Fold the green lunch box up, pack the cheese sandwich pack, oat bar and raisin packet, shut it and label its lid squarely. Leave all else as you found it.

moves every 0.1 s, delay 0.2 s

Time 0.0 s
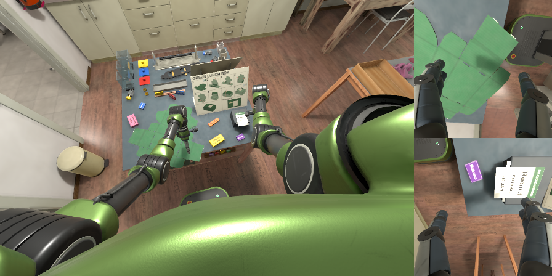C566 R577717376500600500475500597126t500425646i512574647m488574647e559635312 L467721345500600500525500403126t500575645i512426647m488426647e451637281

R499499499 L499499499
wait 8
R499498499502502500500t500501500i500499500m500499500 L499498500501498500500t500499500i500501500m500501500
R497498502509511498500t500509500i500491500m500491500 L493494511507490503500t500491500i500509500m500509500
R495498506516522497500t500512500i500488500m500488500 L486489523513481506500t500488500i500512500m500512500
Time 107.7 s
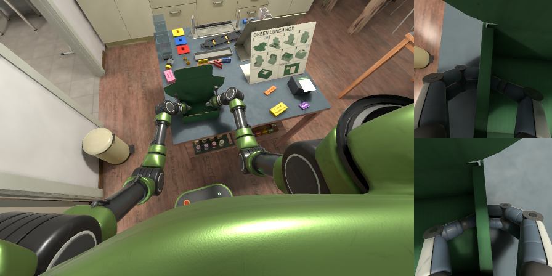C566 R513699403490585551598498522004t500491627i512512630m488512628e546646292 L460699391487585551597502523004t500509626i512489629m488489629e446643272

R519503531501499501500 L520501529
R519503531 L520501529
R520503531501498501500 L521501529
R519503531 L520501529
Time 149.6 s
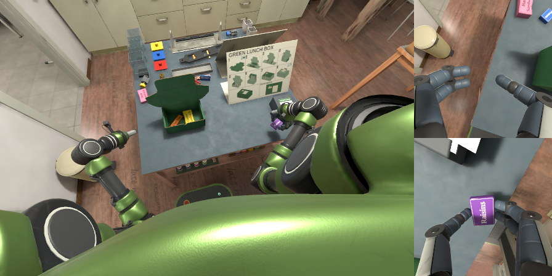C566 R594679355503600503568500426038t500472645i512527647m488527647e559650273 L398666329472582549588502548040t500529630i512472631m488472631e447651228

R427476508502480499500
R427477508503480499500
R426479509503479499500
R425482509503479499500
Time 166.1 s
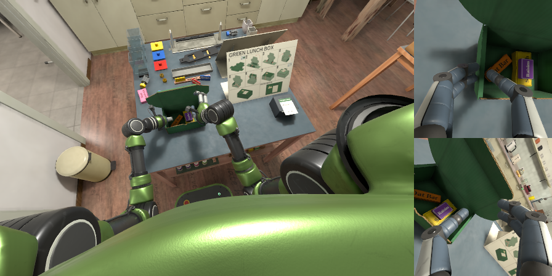C566 R488647367467542584539425553052t500465646i512534646m488534646e550651261 L442679358500584555596484524016t500517645i512484646m488482646e442651240

R526498540476507520500 L489464503511517509500i500490500
R520495548479503523500 L486467507514521511500m500497500
R515493552482500524500 L484468510515523512500
R511491550485500522500 L484470510515524512500
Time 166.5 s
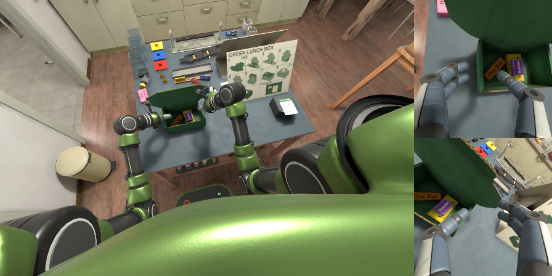C566 R497648376468559574558450565052t500465646i512534646m488534646e547650273 L440667357502579561599489511050t500534645i512467646m488467646e442650241

R509491545487500520500 L483471511516524512500
R507493535490500516500 L483472512516525512500
R505495525493500512500 L483473515515523512500
R503497514496500507500 L482474521511517509500
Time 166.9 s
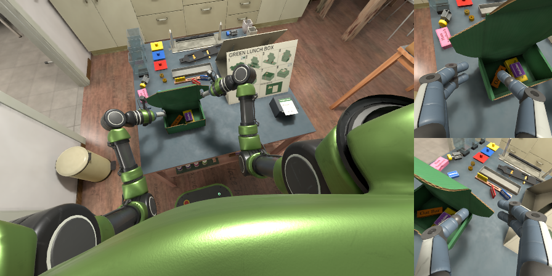C566 R500646389455562564566474571052t500465646i512534646m488534646e547646290 L435659360508570571599500488051t500535645i512467646m488467646e439650246

L481474527
L481478531
L483482530
R500499499 L487487525
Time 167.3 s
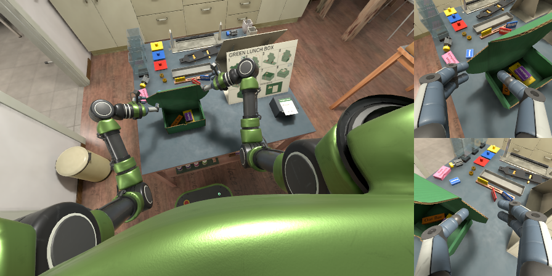C566 R501645396449561560568486572052t500465646i512534646m488534646e548644296 L429649368516561577594514469051t500535645i512467646m488467646e434648255

L491491518
L495494510
hold
L499498501
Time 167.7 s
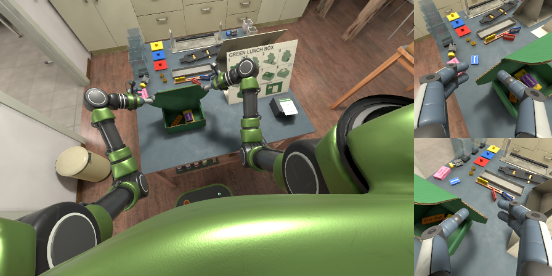C566 R501645396449561560568486572052t500465646i512534646m488534646e548644296 L425646376517561577594514468051t500535645i512467646m488467646e430644265

hold
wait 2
R492511501496499499500 L505511503497499499500
R485522503493499498500t500502500i500498500m500498500 L510522506495499499500
R481529503t500506499i500496500m500496500 L513529508495499499500t500495500i500504500m500504500
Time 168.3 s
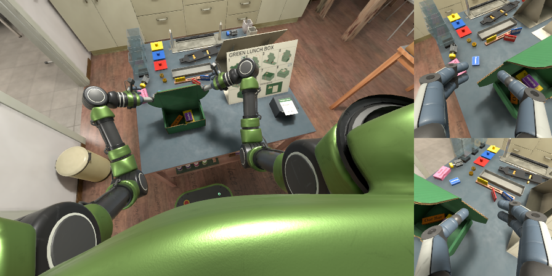C566 R501645396449561560568486572052t500465646i512534646m488534646e548644296 L425645377517561577594514469051t500535645i512467646m488467646e430644266

R483527501t500504500i500497500m500497500 L513527506t500497500i500503500m500503500
R489518499t500506499i500496500m500496500 L509518503t500499500i500501500m500501500
Rt500515496i500488498m500488498 Lt500489498i500509499m500508499
Rt500503500i500497500m500498500 Lt500498500i500502500m500502500
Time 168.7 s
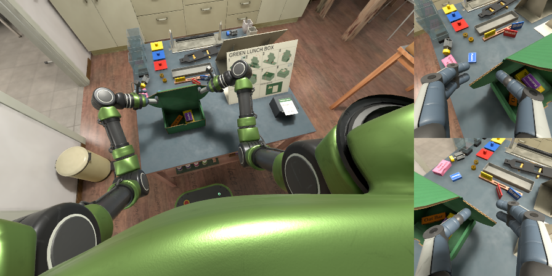C566 R496653397449566556567489574044t500470645i512531647m488531646e546643297 L428653379516565574594512469046t500532645i512469646m488469646e431644266

Rt500496501i500501500 Lt500493499i500506499m500506499
Rt500491502 Lt500503501i500498501m500499501
Rt500495501 Lt500503501
hold
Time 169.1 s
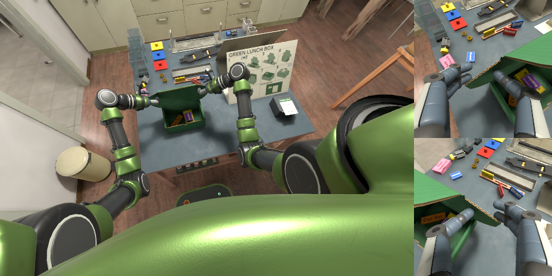C566 R495655397449566556567489574037t500473645i512527646m488527646e546643297 L429655379516565574594512469035t500526644i512474646m488474646e431644266

Lt500501500i500501500
Rt500506499i500496500m500496500 Lt500495499i500504499m500503499
Rt500503500i500498500m500498500 Lt500498500i500502500m500502500
Rt500508498i500495499m500494499 L500500499t500495499i500504499m500505499
Rt500502500i500498500m500498500 Lt500498500i500502500m500502500
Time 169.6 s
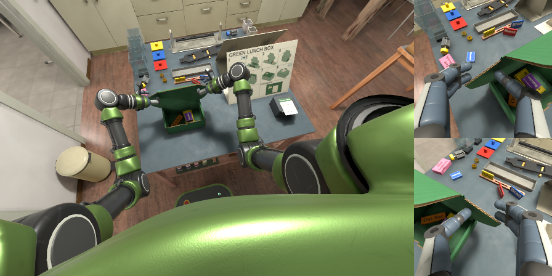C566 R495655397449566556567489574040t500471645i512528646m488528646e546643297 L429655379516565574594512469038t500528645i512473647m488472647e431644266

Rt500504499i500497500m500497500 Lt500495499i500504499m500503499
Rt500509498i500493499m500493499 Lt500489497i500509498m500509498
Rt500508498i500494499m500494499 Lt500498500i500502500m500502500
Rt500504499i500497499m500496499 Lt500493498i500506499m500507499
